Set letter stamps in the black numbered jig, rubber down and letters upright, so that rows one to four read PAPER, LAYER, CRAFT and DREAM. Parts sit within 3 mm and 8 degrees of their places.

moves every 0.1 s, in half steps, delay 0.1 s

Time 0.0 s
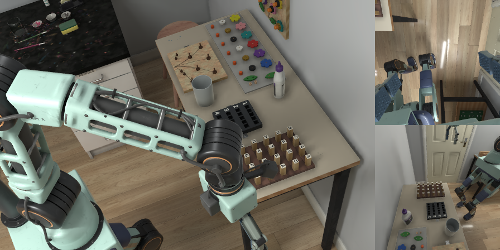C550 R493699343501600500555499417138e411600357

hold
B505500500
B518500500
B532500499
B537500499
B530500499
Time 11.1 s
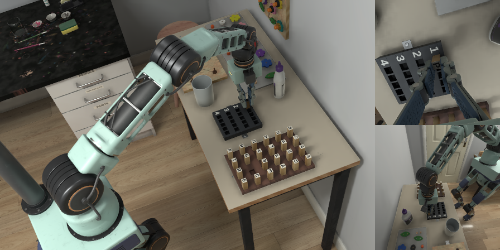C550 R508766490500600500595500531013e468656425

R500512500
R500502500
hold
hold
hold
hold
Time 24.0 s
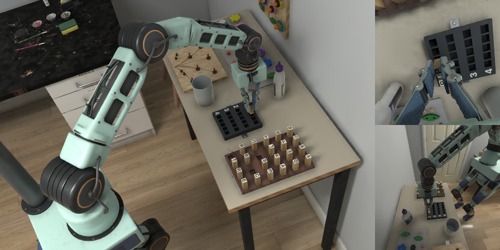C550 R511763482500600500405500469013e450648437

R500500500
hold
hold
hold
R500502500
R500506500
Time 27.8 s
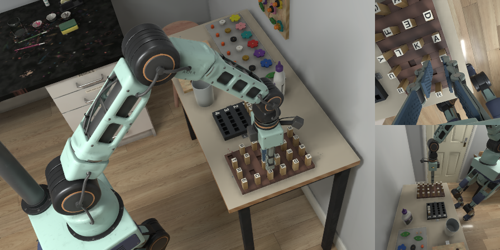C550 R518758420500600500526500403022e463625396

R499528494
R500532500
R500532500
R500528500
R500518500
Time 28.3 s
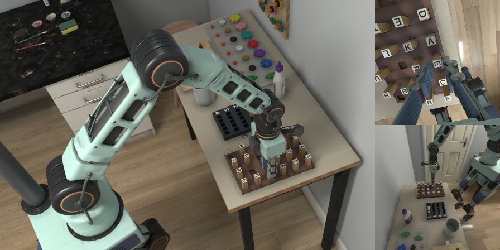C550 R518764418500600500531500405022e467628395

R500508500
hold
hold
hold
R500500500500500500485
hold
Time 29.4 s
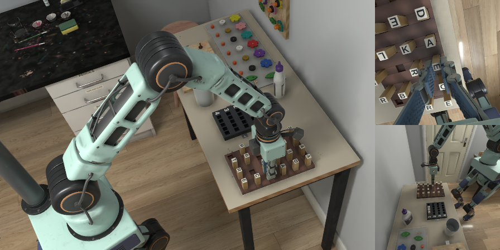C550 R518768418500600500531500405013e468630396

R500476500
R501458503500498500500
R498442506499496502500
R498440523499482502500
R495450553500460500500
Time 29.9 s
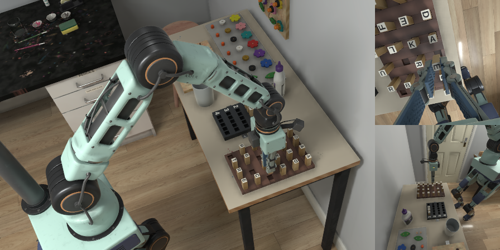C550 R518757419500600500534500406013e464625395

R492470585500436500500
R490488612500414500500
R488500630500402500500
R487504639502396501500
R487510635502396501500
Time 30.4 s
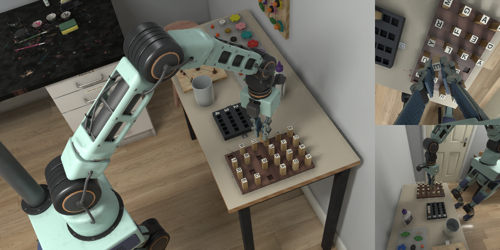C550 R516752443500600499583500444013e463627401

R488522630502398501500
R489534611503414499500
R492542582503436499500
R496538548503462499500
R497530522503484499500
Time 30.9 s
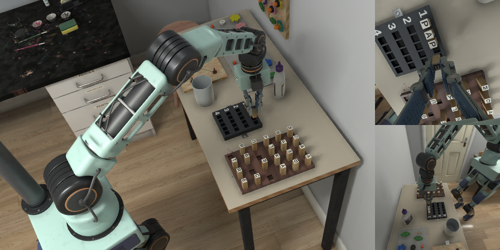C550 R513759476499600499596501527013e469644414

R499518504
hold
R501502498500500500500
hold
hold
R500502500
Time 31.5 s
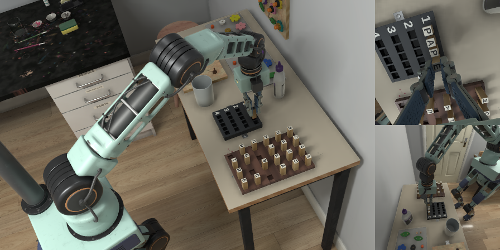C550 R513763477500600500595500531013e470647416

R500506500
R500510500
R500512500
R500512500
R500512500
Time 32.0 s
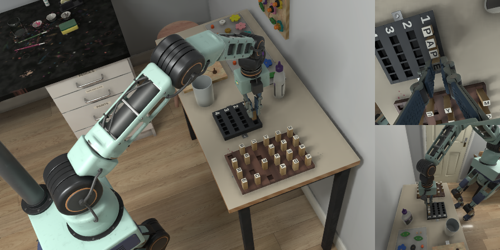C550 R513765477500600500595500531013e471649416

R500512500
R500512500
R500508500
hold
hold
R500504500500500500510
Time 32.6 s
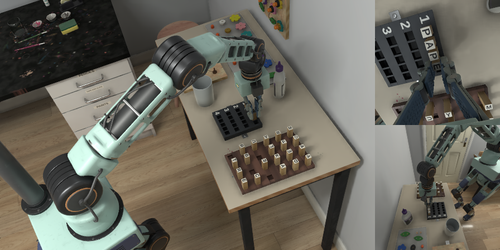C550 R513767477500600500595500531013e471650417

R500504500500500500509
hold
hold
hold
hold
R500488500
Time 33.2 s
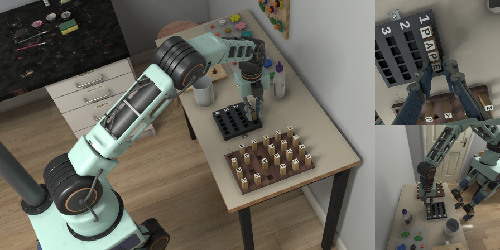C550 R513768477500600500595500531022e471650417

R500474500
R498462499
R497458493
R492464473
R482478449
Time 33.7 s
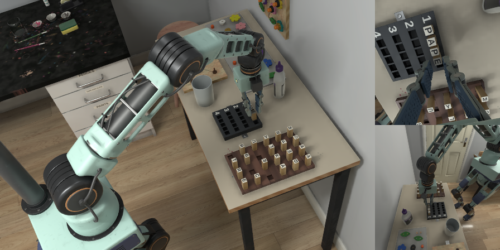C550 R512761477500600500595500531022e470646415

R471488422
R463496402
R461498395
R463500399
R472502425e490468454
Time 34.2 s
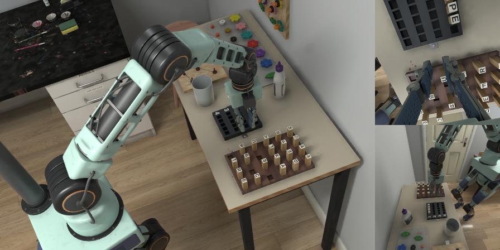C550 R505758455501600500595499531022e466630402

R481510450
R490520476
R497528493
R500534500
R500534500
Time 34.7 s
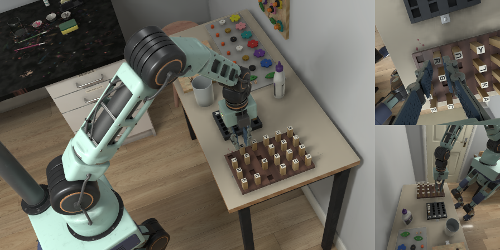C550 R500761443500600500595500531022e465627396

R500526500
R500518500
R500510500
hold
hold
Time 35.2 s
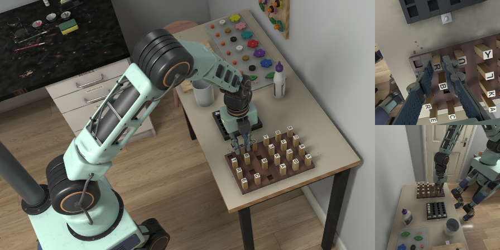C550 R500768443500600500595500531022e468630398

hold
R500500500500500500485
hold
hold
hold
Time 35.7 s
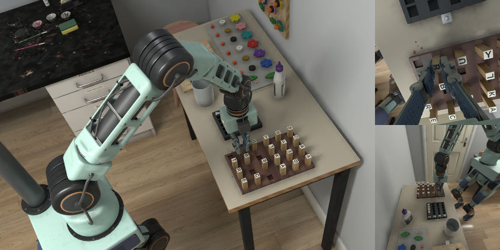C550 R500768443500600500595500531014e468630398

hold
hold
R500496500
R502484501
R502468504
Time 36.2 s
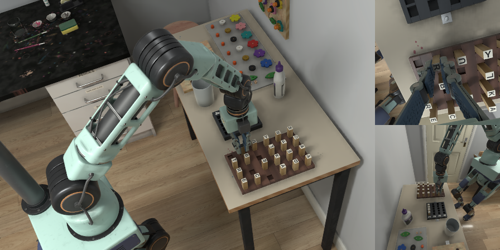C550 R500768443500600500595500531013e467630398

R506450512
R513440526
R527446555
R538464582
R547494598
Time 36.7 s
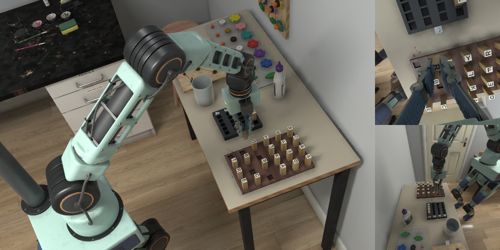C550 R504754452500600500595500531013e465627397

R547520598
R537538577
R527542553
R513536526
R504526508
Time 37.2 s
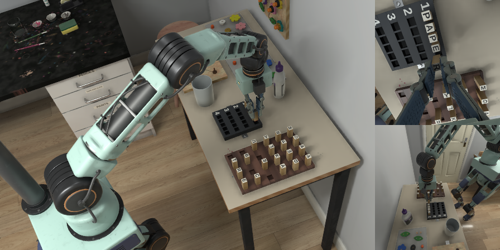C550 R514760472499600499595501531013e471644411

R502514501
hold
R500500500
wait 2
R497502501
R497506501
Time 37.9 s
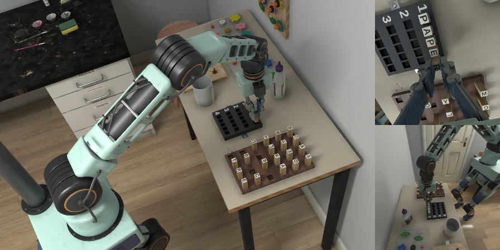C550 R514763472500600500595500531013e472646413

R499508502
R500510500
R500510500
R500510500
R500510500
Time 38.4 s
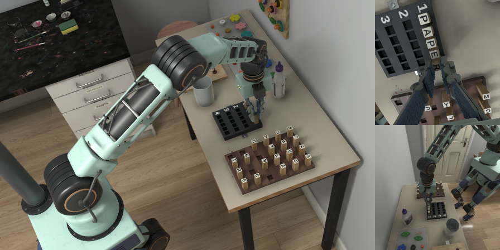C550 R514765473500600500595500531013e472647413

R500510500
R500510500
R500510500
hold
hold
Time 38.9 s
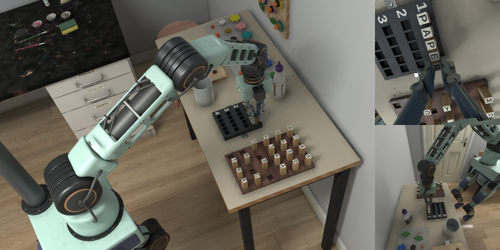C550 R514767473500600500595500531013e472649414

R500502500500500500510
R500502500500500500509
hold
hold
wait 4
R501486498
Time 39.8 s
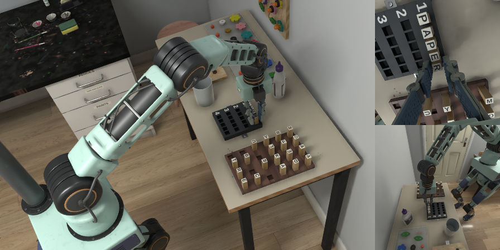C550 R514768473500600500595500531022e472649414

R503474492
R509460472
R514458449
R522468423
R526488406
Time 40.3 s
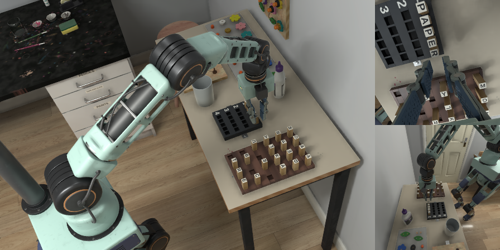C550 R516760466500600500595500531022e472642409

R528508403
R524524412
R517534436
R511534464
R503528485
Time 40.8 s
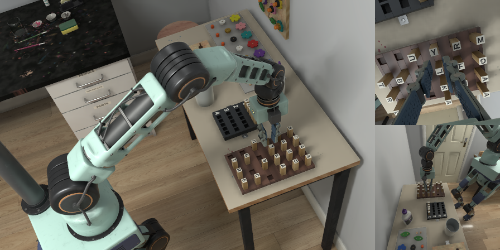C550 R522763444500600500595500531022e475638396

R501518496
R500508500
hold
hold
R500500500500500500485
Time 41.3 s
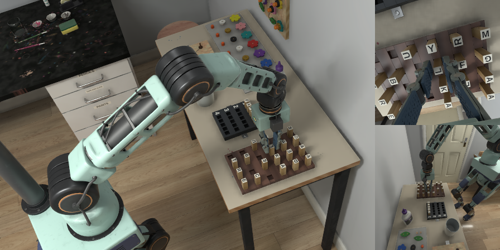C550 R523767442500600500595500531022e476640396

hold
hold
hold
hold
hold
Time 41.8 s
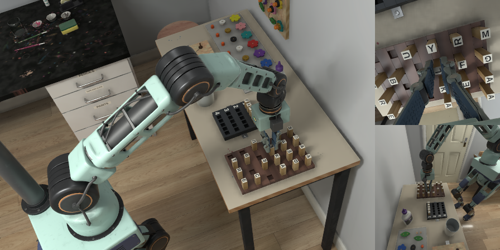C550 R523767442500600500595500531013e476640395

R500498500
R500484500
R499468502500502500500
R495450507500514500500
R493440514500528500500
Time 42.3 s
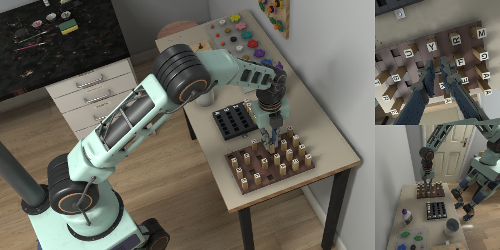C550 R523763442500600500596500529013e475638395

R487444530500556500500
R480458542500584500500
R474478552498600499500
R471492556498608499500
R472500558498612499500
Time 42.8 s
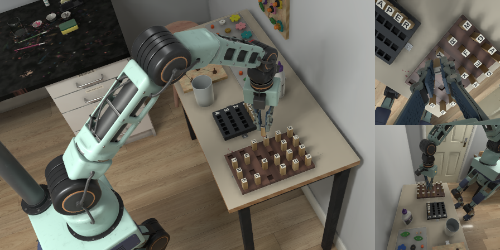C550 R517752452500600500593500462013e466631402

R473500557500612500500
R471502556501610498500
R473500557501612498500
R472500558498612499500e468512550
R473500557498612499500
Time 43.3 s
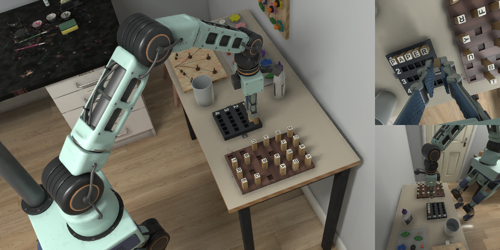C550 R510752468500600500514500401013e457632418

R471502556501612498500
R471504556501612498500
R474512555501608498500
R475526551501602498500
R480536540501580498500
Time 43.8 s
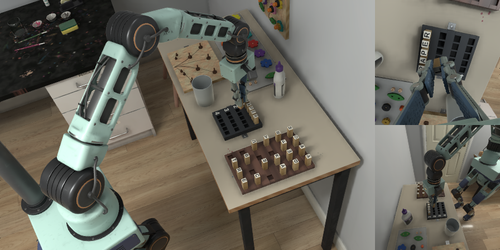C550 R502754483500600500423500437013e447638431

R485540529501556498500
R493536514500530500500
R499526504500512500500
R500512500
hold
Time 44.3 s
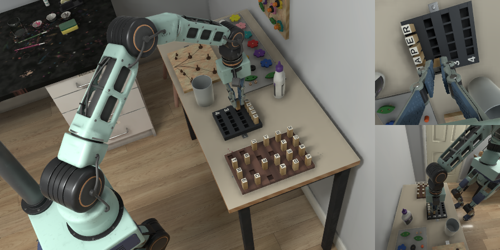C550 R499763488500600500405500469013e444645439

R500500500
hold
hold
R500504500
R500508500
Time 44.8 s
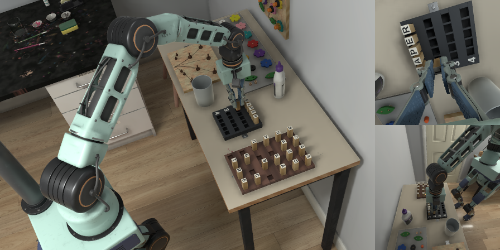C550 R499763488500600500405500469013e444646439

R500512500
R501512498
R501512498
R498512499
R498512499
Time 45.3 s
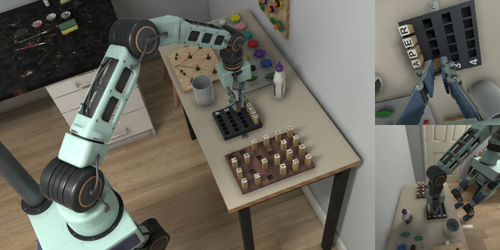C550 R499766488500600501405500469013e445647439

R500512500
R500508500
hold
hold
R500504500500500500510
R500504500500500500509
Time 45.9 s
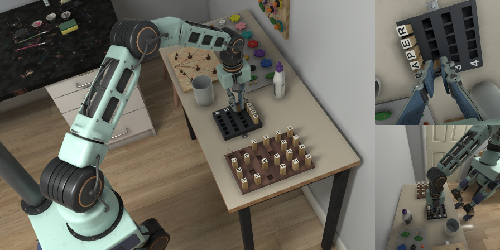C550 R499767488500600501405501469013e445648440

hold
hold
hold
hold
R500486500
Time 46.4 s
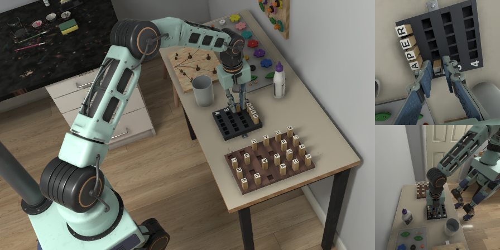C550 R499768488500600501405500469022e445648440

R500474500
R501462498
R505458493
R518462481
R535478463
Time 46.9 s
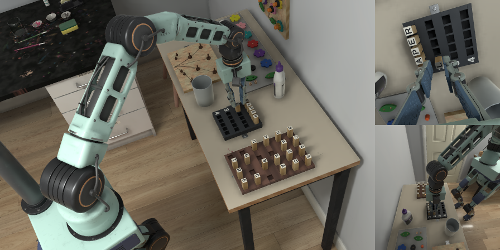C550 R500760487501600501405501469022e444644438

R557490439499502502500
R572498421
R586500407
R591500400
R593500397
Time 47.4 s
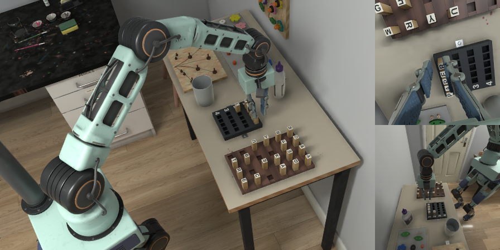C550 R516758470500600500405500469022e453641430

R591500400
R586500407
R582502413
R564504432
R542510454
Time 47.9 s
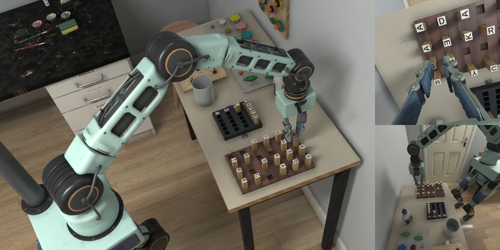C550 R542758442500600500405500470022e468645418

R524518475
R510528490
R503532499
R500532500
R500528500
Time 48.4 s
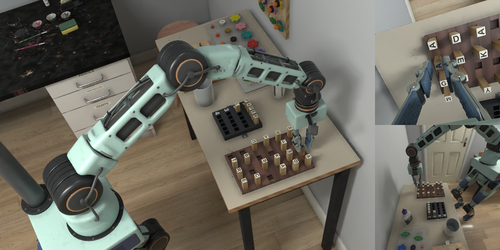C550 R546764437500600500405500469022e473650415

R500518500
hold
hold
R500500500
hold
R500502500500500500485
